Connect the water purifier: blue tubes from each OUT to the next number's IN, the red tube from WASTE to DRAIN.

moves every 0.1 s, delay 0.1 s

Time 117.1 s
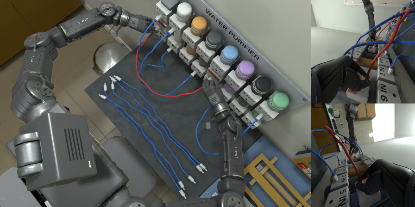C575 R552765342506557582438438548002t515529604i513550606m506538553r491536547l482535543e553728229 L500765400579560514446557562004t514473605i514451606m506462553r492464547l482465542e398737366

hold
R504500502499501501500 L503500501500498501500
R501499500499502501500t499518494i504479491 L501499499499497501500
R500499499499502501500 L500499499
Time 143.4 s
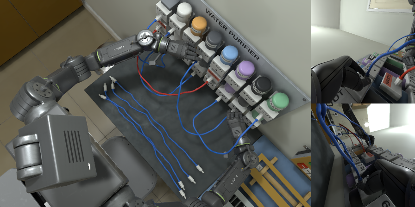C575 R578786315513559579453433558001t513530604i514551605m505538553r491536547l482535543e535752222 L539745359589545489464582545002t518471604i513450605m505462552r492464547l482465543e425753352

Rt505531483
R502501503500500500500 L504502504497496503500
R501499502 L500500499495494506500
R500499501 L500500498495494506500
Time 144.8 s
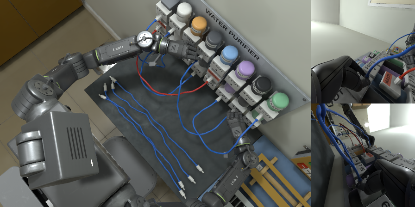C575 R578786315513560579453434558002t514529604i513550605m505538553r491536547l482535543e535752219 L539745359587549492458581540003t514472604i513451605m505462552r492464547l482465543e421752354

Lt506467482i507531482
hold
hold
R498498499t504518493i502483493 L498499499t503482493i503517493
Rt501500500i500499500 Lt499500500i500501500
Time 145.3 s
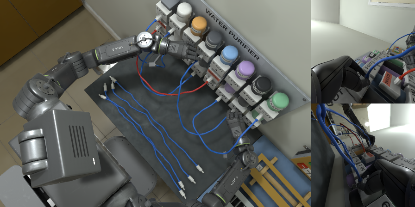C575 R578786315513560579453434558002t513530604i514551605m505538553r491536547l482535543e534752218 L539745359587549492458581540003t514472604i513451605m505462552r492464547l482465543e421752354

R497495494t500499500i500501500 L493496499t500501500i500499500
R496492489t500499500i500502500 L487493499t500501500i500499500
R496489485t500499499i500502499 L483491500t501501499i500498499
R495489485t500498500i500502500 L482491500t501502500
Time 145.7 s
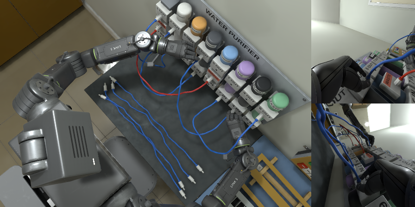C575 R577784313513560579453434559005t513527604i513553606m505538553r491536547l482535543e534752216 L536744358587549492458581540006t514474604i513449605m505462552r492464547l482465543e419751355

R497492490t500495500i500503500m500500502r500500502l500500502 L488494500t500504500i500495500m500500502r500500502l500501503
Rm500499506r500498505l500498504 Lt499503500m500501506r500502505
R500499499m500499504r500499503l500499503 Lm500501504r500501503l501502503
Rm500498504r500498505l501498504 Lt499501500m500501506r500502505l501501504
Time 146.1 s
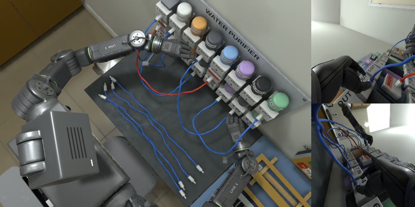C575 R577782309513560579453434559011t513523604i513556605m505537557r491535551l481534546e534751211 L533742359587549492458581540011t514477604i513444605m505463557r492465551l482467546e415750356

Rm500499503r500499504l501499503 Lm500500504r500501504
Rm500499503 Lm500500504
Ll500500501
R498498499m500500502r500500501l500500501 L498499499m500500502r500500501l500500501
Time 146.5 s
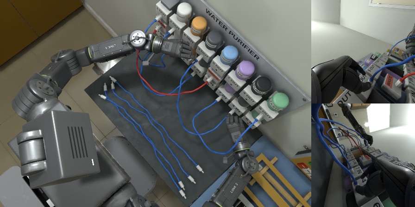C575 R577782309513560579453434558010t513523604i513556605m506535560r491534554l482533549e534751211 L533742359587549492458581540012t513478604i513444605m505464561r492466554l482467549e415750356

L498498499
Rm500501501
Rm500501501
hold
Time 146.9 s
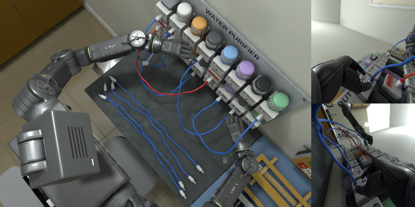C575 R576782309513560579453434558011t513523604i513556605m506536562r492534555l482533550e534751211 L533741358587549492458581540012t513478604i513444605m505464562r492466555l482467550e415750356

hold
R499502496501501500500t500504500i500495500 L496498499501499499500t500496500i500504500e498503497
R498505492502502499500 L492496498502497498500e493504496
R497510486503503497500i500495500 L487493496503494497500t500496500i500504500
R497514481504505496500t500503500i501495500 L482491494504492496500t499496500i500504500
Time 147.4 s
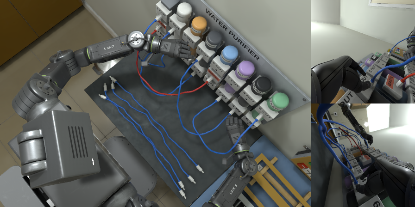C575 R576783307515558580454433558005t513526604i513551605m506536562r492534555l482533550e532752209 L531740358588548496458581540006t513474604i513448605m505464562r492466555l482467550e412751355

R497520473505506494500t500503500i501495500 L475489493506489495500i500504500
R496524466506507494500i500497500 L468488491507487494500t499496500i500505500
R495526455506508495500t500503501 L458490486506486494500t500496500
R495525446505509496500t500503501e471510478 L450493480505487495500t500498499i500503499
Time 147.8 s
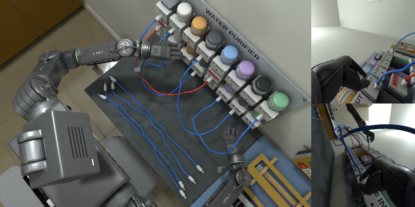C575 R576790298524553582454433557001t513529604i514547606m506536562r492534555l482533550e527755206 L522737356590543510457581540001t512471604i513452605m505464562r492466555l482467550e403750355

R495523440503508498500t500503499i501495498e472506474 L443498476503488497500t501493498i501507498m500500498r500500499l500500499e439467504
R494519439501508499500t500502500i500499500 L441503474501489499500t501500500i500501500m500499500r500500501l500500501e440463501
R492514443499510500500 L440510475500488501500t500497499i500503499m500500499r500500499l500500499e444464494
R489508450496513499500 L442517477501486503500t500493498i501507497m500500498r500500498l500500498
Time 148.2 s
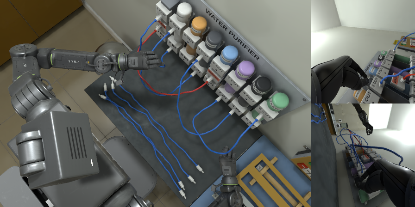C575 R574798277534549580458432560000t513532604i514545605m506536562r492534555l482533550e516758196 L502737349588539525454581536000t513467604i514456605m505463561r492466555l482467550e381740356

R485501463492516498500i500501500 L446524481502484504500t501491497i502509496l501500498
R482495475490518498500 L451529485502482505500t501495499i501504499m500500497r500500498l501499498
R480490486488519497500 L457532489502482506500t501500500i500501500m500500497r500500498l501499498
R479488493488519497500 L462534492501482506500i500501500r500500498
